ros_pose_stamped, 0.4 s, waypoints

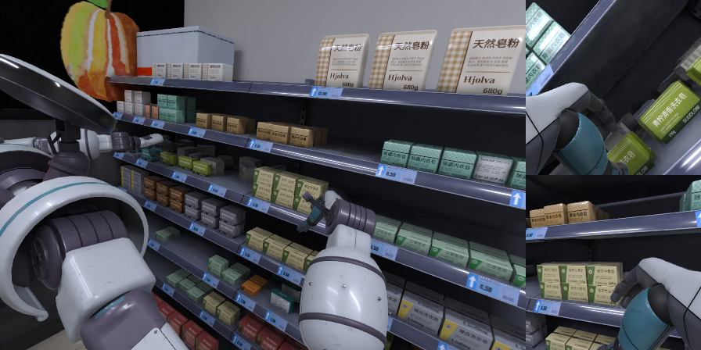R 615 -403 1179, 31 65 -70, 91 0 41, 74, tips 22 11 153, 30 105 155, 6 106 154. L 760 523 1192, 72 20 -67, -70 15 -70, 51, tips 21 -22 153, 30 -94 155, 6 -93 154. Base. Camera -99 -693 1501, 80 54 -26, 58 -81 10
right_pose: {position: {x: 0.6145, y: -0.4027, z: 1.1794}, orientation: {x: -0.599, y: -0.700, z: -0.376, w: 0.101}}
right_gripper: {position: 0.0743}
right_thumb: {thumb_x: 0.0219, thumb_y: 0.0107, thumb_z: 0.1532}
right_index: {index_x: 0.0296, index_y: 0.1051, index_z: 0.1545}
right_middle: {middle_x: 0.0056, middle_y: 0.1057, middle_z: 0.1542}
left_pose: {position: {x: 0.7602, y: 0.5230, z: 1.1919}, orientation: {x: -0.624, y: 0.668, z: -0.188, w: 0.360}}
left_gripper: {position: 0.0507}
left_thumb: {thumb_x: 0.0214, thumb_y: -0.0224, thumb_z: 0.1529}
left_index: {index_x: 0.0301, index_y: -0.0937, index_z: 0.1547}
left_middle: {middle_x: 0.0063, middle_y: -0.0934, middle_z: 0.1544}
base: {forward: 0.0000, left: 0.0000, turn_left: 0.000}

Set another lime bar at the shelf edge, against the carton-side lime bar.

right_gripper: {position: 0.0746}
right_thumb: {thumb_x: 0.0218, thumb_y: 0.0108, thumb_z: 0.1532}
right_index: {index_x: 0.0296, index_y: 0.1050, index_z: 0.1545}
left_pose: {position: {x: 0.7661, y: 0.5298, z: 1.1914}, orientation: {x: -0.629, y: 0.672, z: -0.211, w: 0.329}}
left_gripper: {position: 0.0509}
left_thumb: {thumb_x: 0.0215, thumb_y: -0.0225, thumb_z: 0.1529}
left_middle: {middle_x: 0.0063, middle_y: -0.0934, middle_z: 0.1545}
